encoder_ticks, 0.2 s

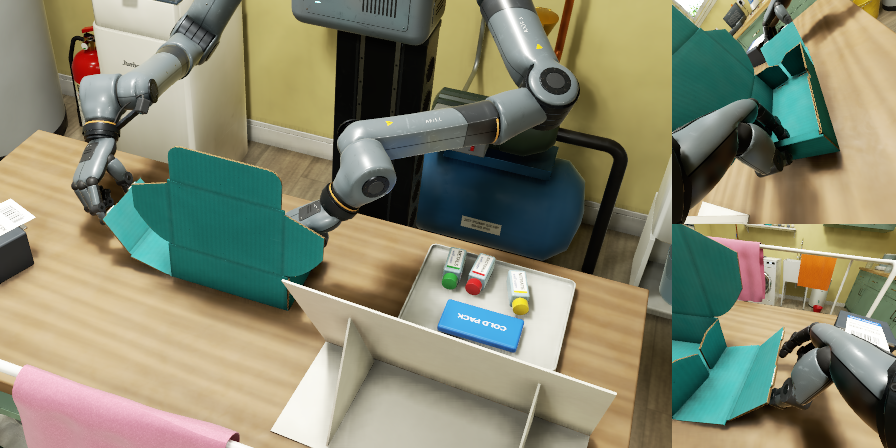R joints 4 30 -5 106 41 -55 29, 595 -264 50, 15 50 -85, 99 -15 8, 34, tips 17 12 124, 27 81 125, 6 44 75, -13 41 67. L joints 45 49 -55 99 74 -53 -19, 584 80 50, 3 2 -100, -39 92 1, 0, tips 13 -34 122, 24 -51 121, 6 -46 61, -14 -43 56. Torso joints 653. Base. Camera 1552 480 1001, -73 -26 -64, -36 93 3
2088,2387,1993,3252,2514,1424,2383,34,17,12,124,27,81,125,6,44,75,-13,41,67,2563,2600,1427,3171,2886,1447,1836,0,13,-34,122,24,-51,121,6,-46,61,-14,-43,56,653,0,0,2048

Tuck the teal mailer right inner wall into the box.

2094,2363,1958,3263,2444,1430,2406,34,17,12,124,26,81,125,6,44,75,-13,41,67,2560,2585,1420,3139,2904,1448,1819,0,20,-62,110,22,-33,111,6,-45,63,-14,-43,56,652,0,0,2048
